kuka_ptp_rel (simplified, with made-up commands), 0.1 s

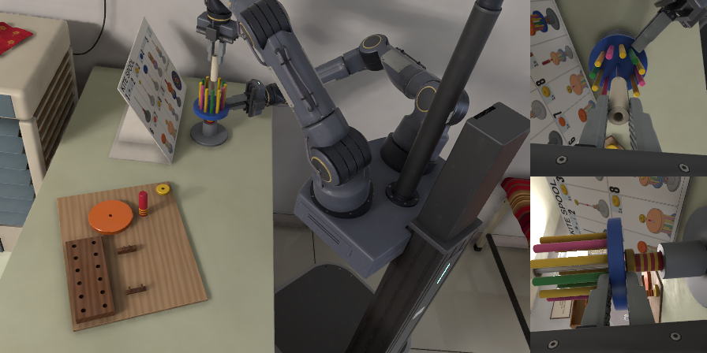R joints 21 91 37 71 52 43 -57, 577 110 110, 19 98 0, 0 0 -100, 14. L joints -3 45 14 62 -30 81 -43, 589 163 288, -1 0 -100, -89 -45 0, 19. Torso joints 563. Base. Camera -441 1001 1100, 49 -54 -69, -64 -75 14

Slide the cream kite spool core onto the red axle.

R: GRIP(0.2)
L: PTP_REL {A1 0.39, A2 0.68, A3 -0.28, A4 1.24, A5 -0.23, A6 -1.94, A7 0.34}
L: GRIP(13.2)
